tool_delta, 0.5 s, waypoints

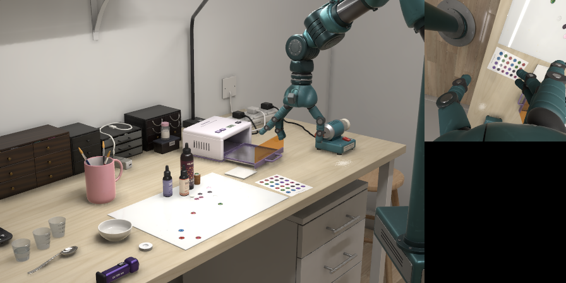R 244 529 1666, -2 99 -10, -93 2 37, 88, tips 0 -58 145, 35 100 132, 12 48 146, -12 48 146, -35 100 132. Camera 702, 0 31 95, 100 1 0

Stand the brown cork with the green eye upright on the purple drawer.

R517620541494511543463t500516499i500503497m500477500r500477500l500503497
